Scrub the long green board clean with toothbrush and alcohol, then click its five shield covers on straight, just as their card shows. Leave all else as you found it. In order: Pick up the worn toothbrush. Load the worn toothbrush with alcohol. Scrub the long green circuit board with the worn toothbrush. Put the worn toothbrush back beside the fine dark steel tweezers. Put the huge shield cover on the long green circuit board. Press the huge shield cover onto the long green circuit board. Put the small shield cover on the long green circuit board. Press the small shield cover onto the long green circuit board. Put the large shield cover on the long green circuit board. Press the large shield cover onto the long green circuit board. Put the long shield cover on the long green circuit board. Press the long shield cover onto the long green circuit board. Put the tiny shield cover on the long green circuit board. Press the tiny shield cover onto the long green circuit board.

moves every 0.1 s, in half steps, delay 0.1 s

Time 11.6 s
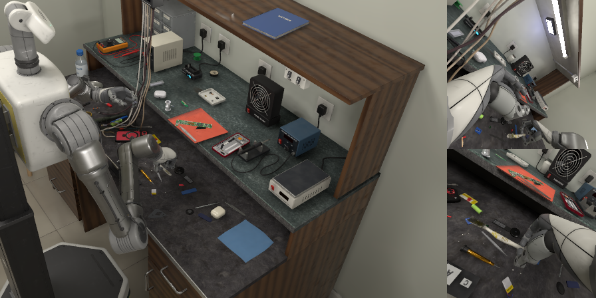C539 R466810597487598515577500564000t518541622i519562623m507548568r489546561e448790490 L427769648562496421421500438023t515469634i525429636m506429635r489429631e315795612

R494446534558504550500t500509497 L546496466497500497500e512502508
R494450536558506550500t500509497 L546498466497500497500e517504503
R494450536559506552500t500509496 L546496466496500495500e517504503
R493450538559506552500t500509496 L546496466496498495500e517502508
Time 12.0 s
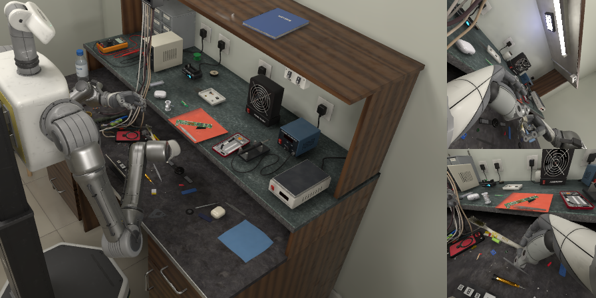C539 R463797606456575550578503563000t518541622i519562623m507548567r489547560e443791485 L437769641561492421421500439024t515469634i525429636m506429635r489429631e318796613

R493454538558506550500t500509497 L544498466495498498500e520504504
R491458537558506548500t500509497 L540496468495500498500e520504506
R493464532550506541500t500509497 L536496472497500497500e517500512
R494470525540506534500t500509497 L529498478e515500509
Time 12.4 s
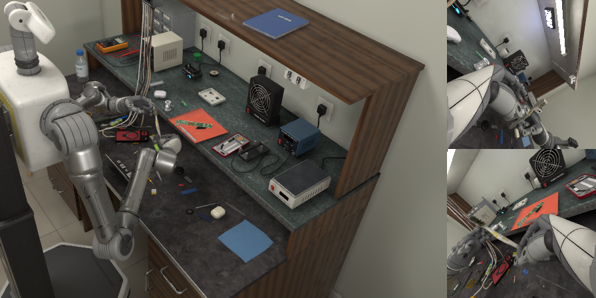C539 R461785615439529574578506562000t518541622i519562623m507548567r489547560e436792484 L447768634561488422421500438024t515469634i525429636m506429635r489429631e322796614

R495480518527504525500t500509497 L518498483
R496488511516502515500t500509496 L510498489499500498500
R497494503508502507500t500509496
Rt500509496
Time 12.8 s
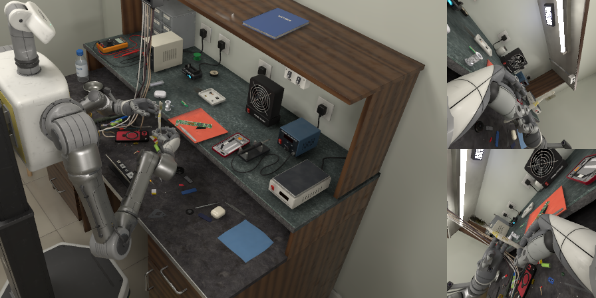C539 R460779620438502578578508562000t518541622i519562623m507548567r489547560e434793485 L452768631561486422421500438024t515469634i525429636m506429635r489429631e324796615

Rt500509497
Rt500509497
Rt500509497
Rt500509497
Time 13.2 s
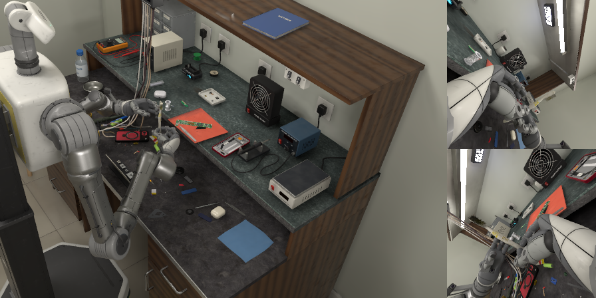C539 R460779620439500579579508561000t518541622i519562623m507548567r489547560e434793485 L452768631561486422421500438024t515469634i525429636m506429635r489429631e325796615

Rt500509496
Rt500509496
Rt500509496
Rt500509497
R496498502t499509497
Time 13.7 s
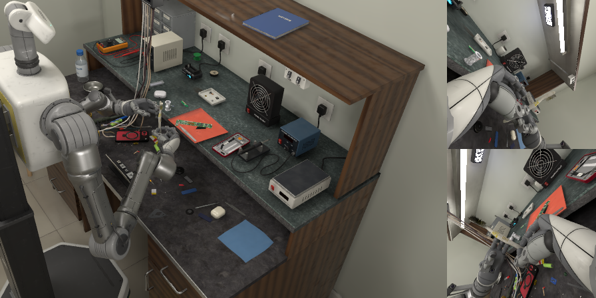C539 R460779620439500579579508561000t518541622i519562623m507548567r489547560e434793486 L452768631561486422421500438024t515469634i525429636m506429635r489429631e325796615

Rt499509497
Rt499509496
Rt499509496
Rt499509497
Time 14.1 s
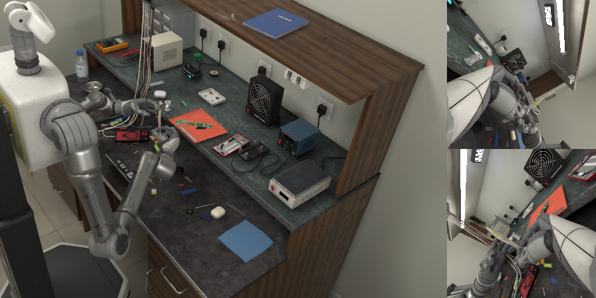C539 R460779620439500579579508561000t518541622i519562623m507548567r489547560e433794486 L452768631561486422421500438024t515469634i525429636m506429635r489429631e325796615

Rt499509497
Rt499509497 L503498497498500501500
R497498499t499509496 L506498493e503500507
Rt499509496 L513496485496500502500e502498514
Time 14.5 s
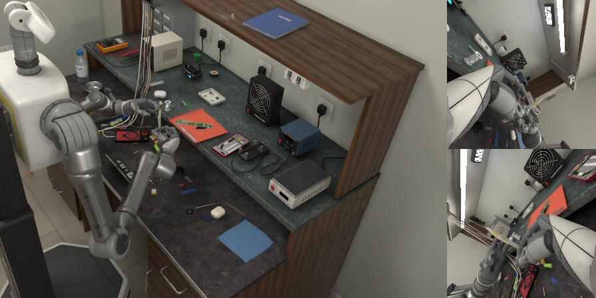C539 R460779620439500579579508561000t518541622i519562623m507548567r489547560e433794486 L452768630561486422421500438024t515469634i525429636m506429635r489429631e325797614

Rt499509496 L522496477493500503500e510500507
Rt499509497 L528494470493500503500e519502498
Rt499509497 L529492467e520502500
Rt499509497i502491496 L521492470e513500505
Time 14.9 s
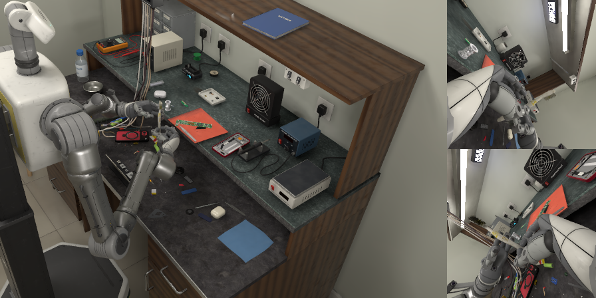C539 R460779620439500579579508561000t518541622i519562623m507548567r489547560e433794486 L457767626561484423421496439024t515469634i525429636m506429635r489429631e327797616

Rt499509496 L514494478e508500507
Rt499509496 L506496489e503500507
Rt499509497 L502498495e502500504
Rt499509497
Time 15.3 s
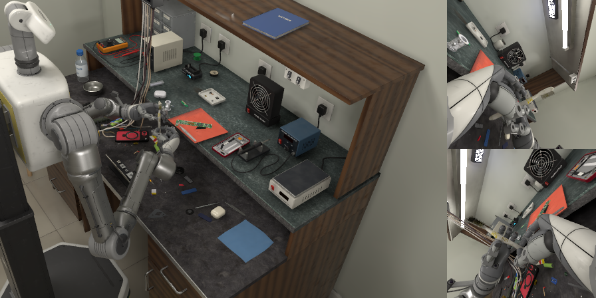C539 R460779620439500579579508561000t518541622i520562623m507548567r489547560e433794486 L460766622561484423421496439024t515469634i525429636m506429635r489429631e328797617

Rt499509497
Rt499509496 L497498499
Rt499509496
Rt499509497
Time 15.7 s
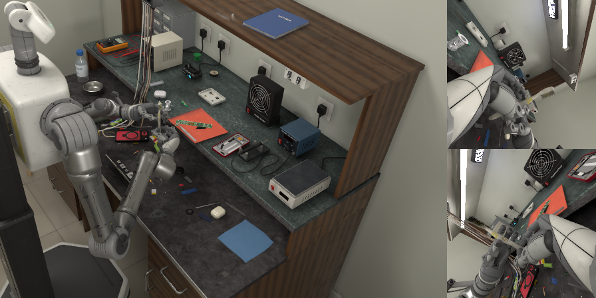C539 R460779620439500579579508561000t518541622i520562623m507548567r489547560e433794486 L460766622561484423421496439024t515469634i525429636m506429635r489429631e328796617

Rt499509497
Rt499509497 L496498502
Rt499509496
Rt499509496 L497498499
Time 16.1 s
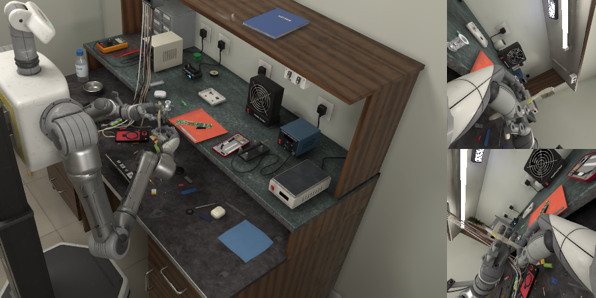C539 R460779620439500579579508561000t518541622i520562623m507548567r489547560e433793486 L460766622561484423421496439024t515469634i525429636m506429635r489429631e328796617

Rt499509497
Rt499509497 Lt500497500i500503500m500502500r500502500
Rt499509497 Lt501494500i500506500m500505500r500505500
Rt499509496 Lt501494500i500506500m500505500r500505500
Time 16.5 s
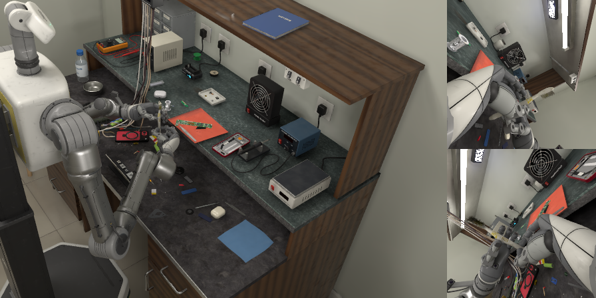C539 R460779620439500579579508561000t518541622i520562623m507548567r489547560e433793486 L460766622561484423421496439021t516468635i525431636m506430635r489430631e328796617

Rt499509496 Lt501495500i500506500m500505500r500505500
Rt499509496 Lt500500499i500506500m500505500r500505500
Rt499509497 Lt500501500i500506500m500505500r500505500
Rt499509497 Li500507500m500505500r500505500
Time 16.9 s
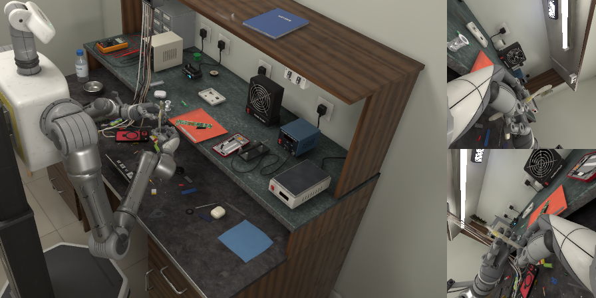C539 R460779620439500579579508561000t518541622i520562623m507548567r489547560e433794486 L460766622561484423421496439010t516465634i525439636m506437635r489437631e328796617

Rt499509497 Li500501499m500505500r500505500
Rt499509496 Lm500505500r500505500
Rt499509496 Lt501491498i499506498m500501499r500507500
Rt499509496 Lt502481495i498512497m500502498r500503499
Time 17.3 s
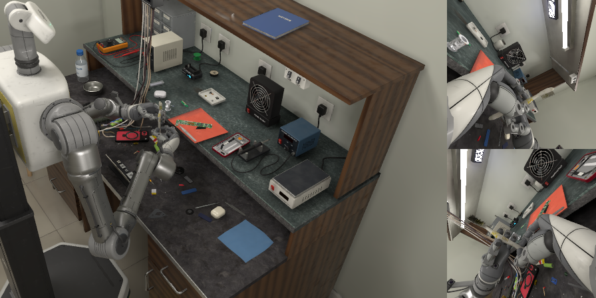C539 R460779620439500579579508561000t518541622i520562623m507548567r489547560e433794486 L460766622561484423421496439009t516467635i525441635m507442636r489442632e328796617

Rt499509497 Lt503473490i497516494m500505496r500505498
Rt499509497 Lt503472490i497516494r500506497
Rt499509497 Lt503473490
Rt499509496 Lt503474490m499505498
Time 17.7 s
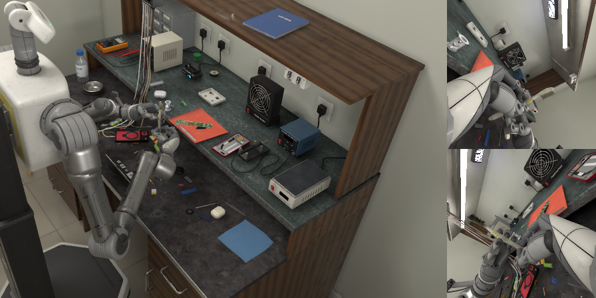C539 R460779620439500579579508561000t518541622i520562623m507548567r489547560e433794486 L460766622561484423421496439006t516465635i526443636m507442635r488443632e328796617

Rt499509496 Lt503473490i496515493
Rt499509496 Lt503473490m499504498
Rt499509497 Lt502479493i496511495m500503498r500504498
Rt499509497 Lt501493498i498504499m500501499r500501499
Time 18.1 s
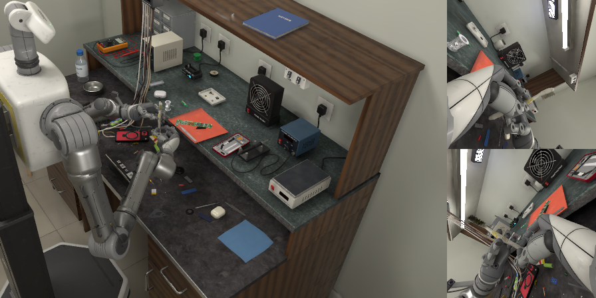C539 R460779620439500579579508561000t518541622i520562623m507548567r489547560e433794486 L460766622561484423421496439006t516465635i526444636m506443635r488443632e328796617

Rt499509497 Lt500501500i500500501m500499500r500499500
Rt499509496 Li501500500
Rt499509496 Li500499500m500499500r500499500
Rt499509497 Lt500500499i500497500m500499500r500499500
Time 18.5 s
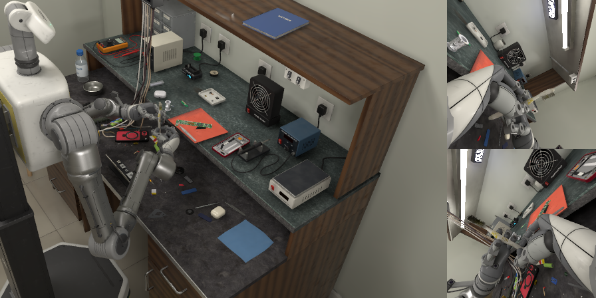C539 R460779620439500579579508561000t518541622i520562623m507548567r489547560e433794486 L460766622561484423421496439009t515468635i526444636m506441635r488442632e328796617

Rt499509497 Lt500501499i501494500m500497500r500497500
Rt499509497 Lt500503499i501488500m500493500r500492500
Rt499509496 Lt499506500i499489497m500490501r500488499
Rt499509496 Lt499504500i499488499m500491501
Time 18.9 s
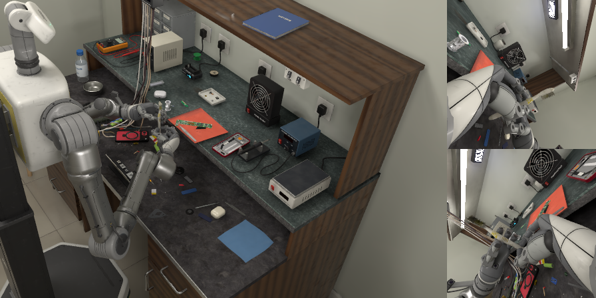C539 R460779620439500579579508561000t518541622i520562623m507548567r489547560e433793486 L460766622561484423421496439018t515471634i526436636m506436635r488436632e328796617

Rt499509497 Lt500501500i499493500r500494500
Rt499509497 Lt500498500i500497501
Rt499509497 Lt500497500m500499500
Rt499509496
Rt499509496
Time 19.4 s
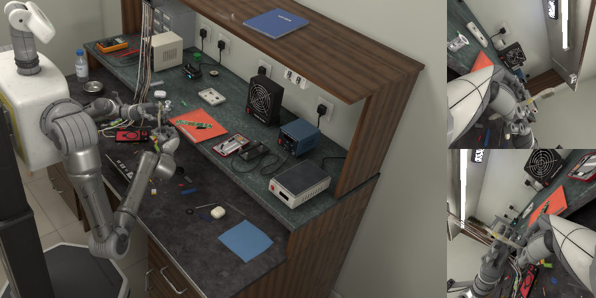C539 R460779620439500579579508561000t518541622i520562623m507548567r489547560e433793486 L460766622561484423421496439027t515472634i525428636m506429636r488428632e328796617

Rt499509497
Rt499509497
Rt499509497
Rt499509497
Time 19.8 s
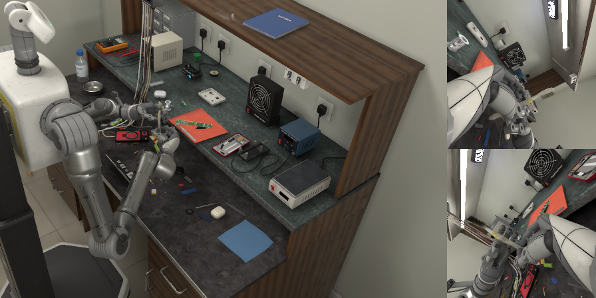C539 R460779620439500579579508561000t518541622i520562623m507548567r489547560e433793486 L460766622561484423421496439026t515471634i525428636m506428636r488427632e328796617

Rt499509497
Rt499509496 L494500505
Rt499509496 L486502513
Rt499509497 L479504525
Rt499509497 L471506533
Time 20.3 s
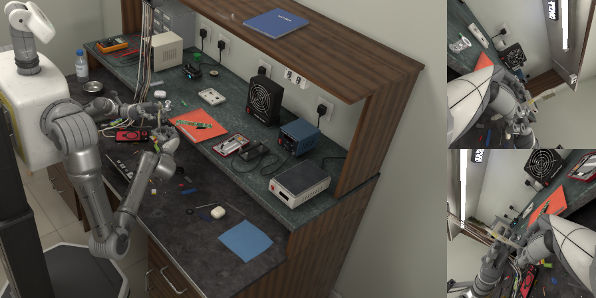C539 R460779620439500579579508561000t518541622i520562623m507548567r489547560e433793486 L459766624561484423421496439026t515471634i525428636m506428636r488427632e327796619

Rt499509497 L470506536
Rt499509496 L474504530
Rt499509496 L482504519
Rt499509497 L489502510
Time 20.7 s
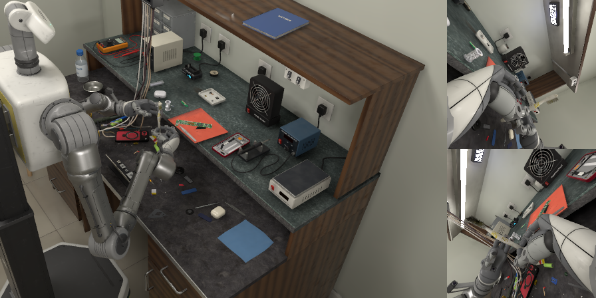C539 R460779620439500579579508561000t518541622i520562623m507548567r489547560e433793486 L453768631561484423421496438026t515471634i525428636m506428636r488427632e321794625

Rt499509497 L495500503
Rt499509497
Rt499509496
Rt499509496
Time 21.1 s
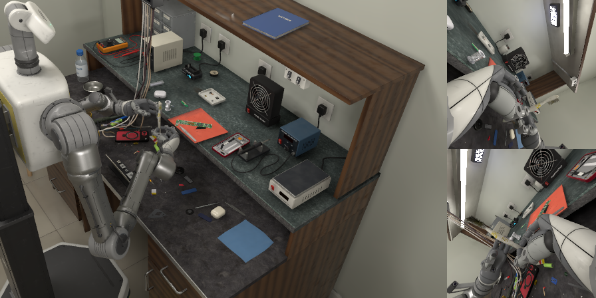C539 R460779620439500579579508561000t518541622i520562623m507548567r489547560e433793486 L452768632561484423421496439026t515471634i525428636m506428636r488427632e319793627

Rt499509497
Rt499509497
Rt499509497
Rt499509497
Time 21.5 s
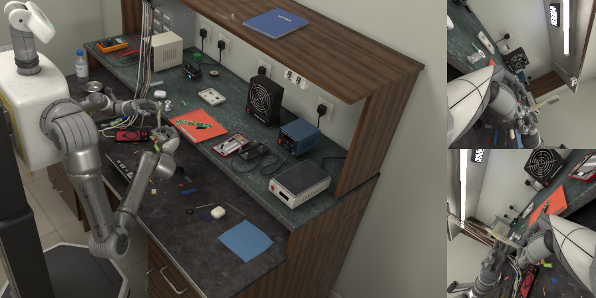C539 R460779620439500579579508561000t518541622i520562623m507548567r489547560e433793486 L452768632561484423421496439026t515471634i525428636m506428636r488427632e319793627

Rt499509497
Rt499509496
Rt499509496
Rt499509497 L499498498
Rt499509497
Rt499509497
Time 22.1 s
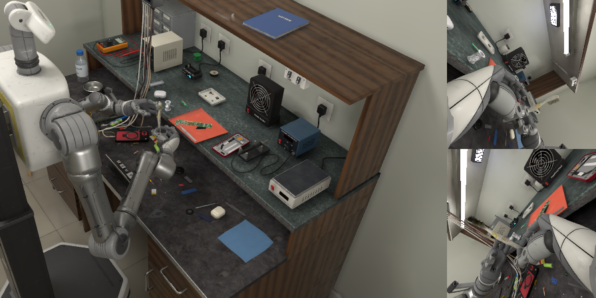C539 R460779620439500579579508561000t518541622i520562623m507548567r489547560e433794486 L453768632561484423421496439026t515471634i525428636m506428636r488427632e319793627

Rt499509496
Rt499509496
Rt499509497 L502498495
Rt499509497 L505496491
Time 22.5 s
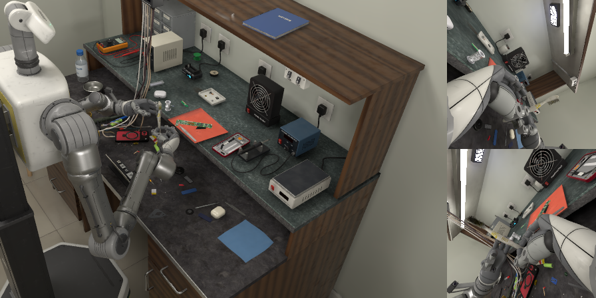C539 R460779620439500579579508561000t518541622i520562623m507548567r489547560e433794486 L453768631561484423421496439026t515471634i525428636m506428636r488427632e319793627

Rt499509497 L511494482501500497500
Rt499509497 L517492470505500496500
Rt499509497 L521492464505500496500
Rt499509496 L524490462
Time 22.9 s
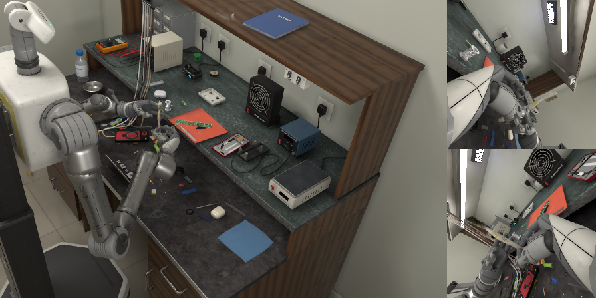C539 R460779620439500579579508561000t518541622i520562623m507548567r489547560e433794486 L456767627561484422421498439026t515471634i525428636m506428636r488427632e322794625

Rt499509496 L521492468
Rt499509497 L516494477
Rt499509497 L508496488502500499500
Rt499509497 L502496495
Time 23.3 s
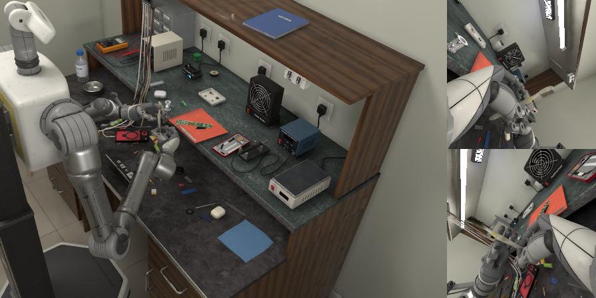C539 R460779620439500579579508561000t518541622i520562623m507548567r489547560e433794486 L460766621561484422421499439026t515471634i525428636m506428636r488427632e327796620

Rt499509496
Rt499509496
Rt499509497
Rt499509497 Lt501496500i500504500m500504500r500504500
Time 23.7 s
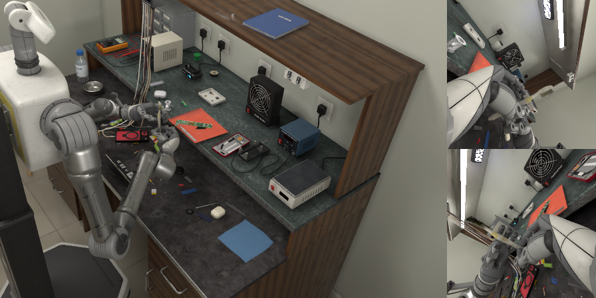C539 R460779620439500579579508561000t518541622i520562623m507548567r489547560e433794486 L460766621561484422421500439026t515471634i525428636m506428636r488427632e327796619

Rt499509497 Lt501494500i500505500m500505500r500506500
Rt499509497 Li500506500m500505500r500506500
Rt499509497 Lt501495500i500506500m500506500r500506500
Rt499509496 Lt501495500i500506500m500506500r500506500
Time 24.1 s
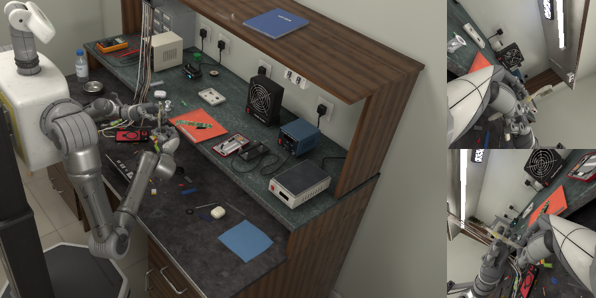C539 R460779620439500579579508561000t518541622i520562623m507548567r489547560e433793486 L460766621561484422421500439015t516465634i525434636m506434636r488434632e327796619

Rt499509496 Lt501495500i500506500m500506500r500506499
Rt499509496 Lt500500499i500506500m500506500r500506499
Rt499509497 Lt501495498i499503499m500502499r500506500
Rt499509497 Lt502484495i498506497m500503498r501501500
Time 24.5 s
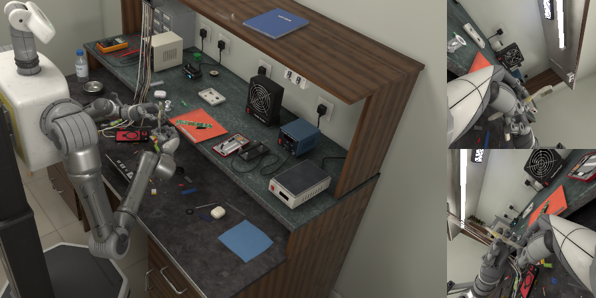C539 R460779620439500579579508561000t518541622i520562623m507548567r489547560e433793486 L460766621561484422421500439008t516465635i525440636m506440636r488441631e327796619

Rt499509497 Lt503474491i498510495m500504497r501503499
Rt499509497 Lt503473490i498513495m500506497r500505498
Rt499509496 Lt503475490r500505498
Rt499510496 Lt503476490i498514494m499507496
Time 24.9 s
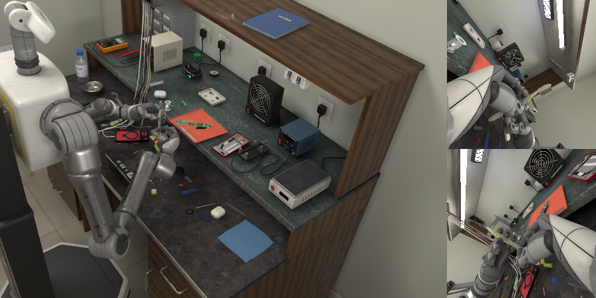C539 R460779620439500579579508561000t518541622i520562623m507548567r489547560e433794486 L460766621561484422421500439006t517461634i525439636m507440636r488441632e327796619

Rt499510496 Lt502476490
Rt499509497 Lt502476491
Rt499505498i500496498 Lt502475491m500506497
Rt500500499i500499500 Lt503475491i497513495
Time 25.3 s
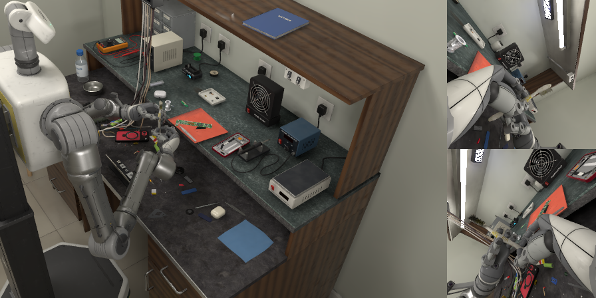C539 R460779620439500579579508561000t518541622i520562623m507548567r489547560e433794486 L460766621561484422421500439006t516462634i525440635m506440635r489441632e327796619

Rt500499500i500501500 Lt503475490
Lt503475490
Rt500499500i500501500 Lt502476490
Ri500501500 Lt502476490
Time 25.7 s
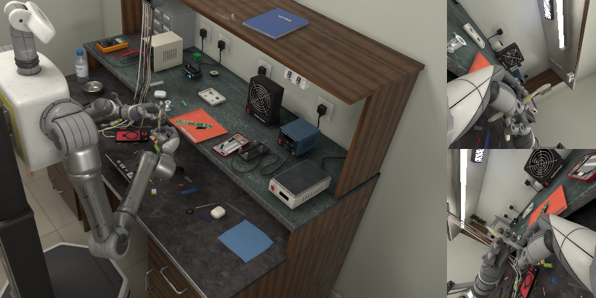C539 R460779620439500579579508561001t518539622i519563623m507548567r489547560e433794486 L460766621561484422421500439006t517461634i524439636m506440635r489441632e327796619

Rt499495500i499505500m500500501 Lt502476491r500505498
Rt499491500i499508500m500499506r500498505 Lt502476491
Rm500498508 Lt502476491
Rt499496500m500499508r500499506 Lt502476490
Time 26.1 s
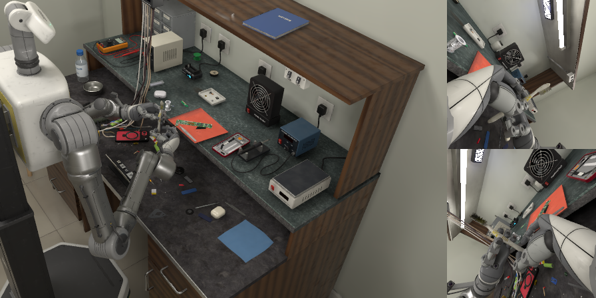C539 R460779620439500579579508561011t517532622i518570623m507547571r489546563e433794486 L460766621561484422421500439006t517461634i524439636m506440635r489442631e327796619

Ri499501500m499500506r500499506 Lt502476490
Rm499501504 Lt502476490
Rr500499503 Lt502476491
Lt502476491
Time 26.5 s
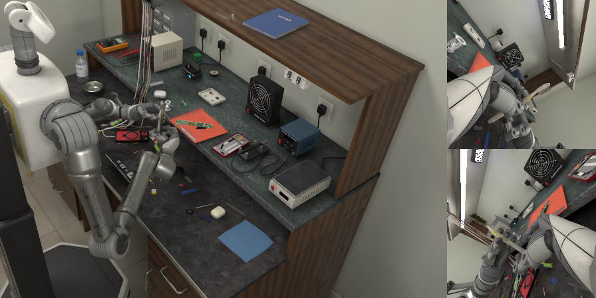C539 R460779620439500579579508561014t516529622i518572623m506547579r489544570e433793486 L460766621561484422421500439006t517461634i524438636m506440635r489442631e327796619

R500498496m500500501 Lt502476491
R506498489r500500501 Lt502476491
R516498477 Lt502476490
R527498463 Lt502476490
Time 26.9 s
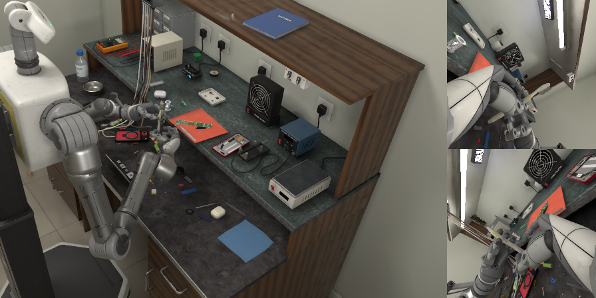C539 R461779619439500579579508561014t516529622i518572623m506547580r489544571e434793485 L460766621561484422421500439006t517461634i524439636m506440635r489442631e327796619

R537498447 L496498506505498506500t501476491
R547498434 L492498521517496518500t501477491
R549492420501498497500e572436412 L493498532530494532500t501477491
R547484406503498497500e577414396 L500496533541492545500t501476491m500506498
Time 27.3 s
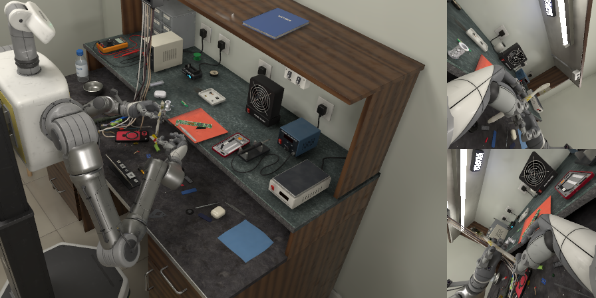C539 R469779607439500579579508561014t516529622i518572623m506547580r489544572e443787473 L459766624563496422422498437006t517461634i524438636m506440635r489442631e328796619

R547480397503500497500e561406394 L506494532546488552500t501476491
R545478393503500497500e515432414 L508492532549488554500t501476491
R542474395505498496500e467470438 L507494530549488552500t501476491
R538474396505498496500e445494457 L507494530549488552500t501476491
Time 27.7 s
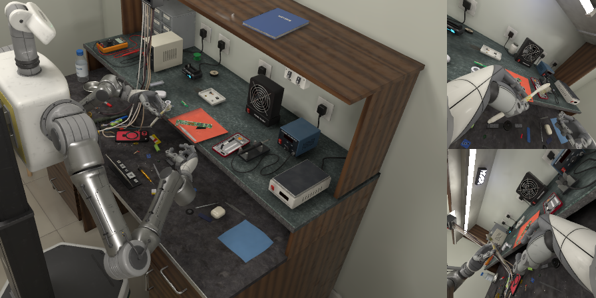C539 R480775585439500579579505561014t516529622i518572623m506547580r489544572e453770453 L461768631561543434429492430006t517461634i524439636m507440636r489442631e339796625

R536476406505498496500 L508494527544490548500t501476491
R532482421505498496500 L508494523538492540500t501476490
R523486441 L507496515529494530500t501476490
R513492461 L502498510519498522500t501476491
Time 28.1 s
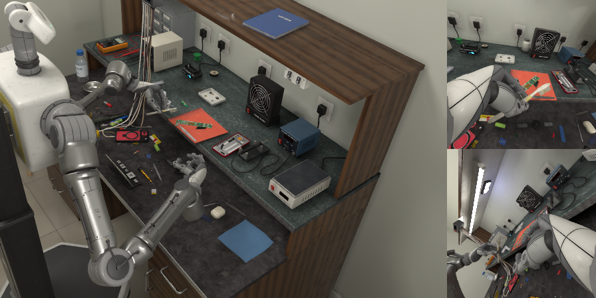C539 R488771567439500579579501561014t516529622i518572623m506547580r489544572e443768445 L462768638547576455438492422006t517461634i524438636m507440636r489442631e355789639

R506496480 L500498504510500513500t501477491
Lt501477491
R497496499 Lt501477491
Lt501477491r500505498
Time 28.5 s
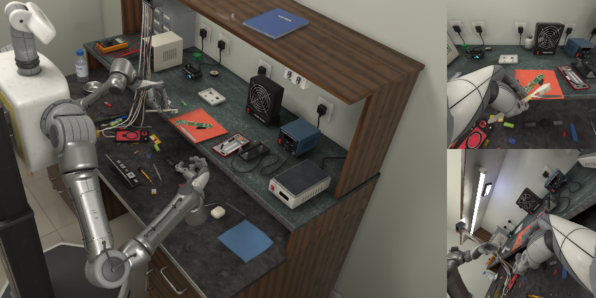C539 R489771563438500579579501562014t516529622i518572623m506547580r489544572e441768443 L462769639541583461439493421006t517461634i524438636m507440636r489442631e361786643

Lt501477491i499514494
Lt500477491
Lt500477491
Lt500476491i497513495
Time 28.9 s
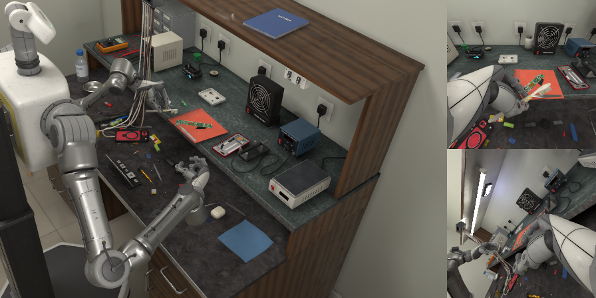C539 R489770563438500579579501562014t516529622i518572623m506547580r489544572e441768443 L462769639540583461439493421006t517462634i526439635m507440636r488442632e361786643

Lt501476491
Lt500476491
Lt500476491
L496500502t500476491
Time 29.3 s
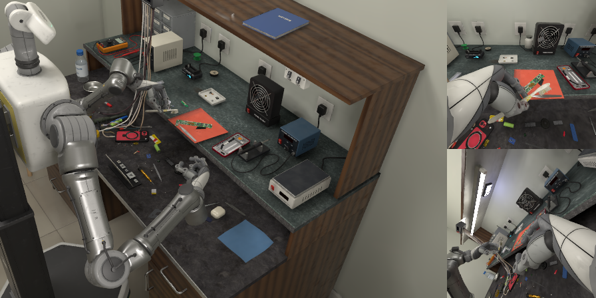C539 R489770563438500579579501562014t516529622i518572623m506547580r489544572e441768443 L462769639540583461439493421006t517461634i524439636m507440636r488442631e361786643

Lt500477491
Lt500477491
Lt500477491
Lt500477491
Lt500477491
Lt500477491 B500500495
Lt500477491 B500500486
Lt500477491 B500500476
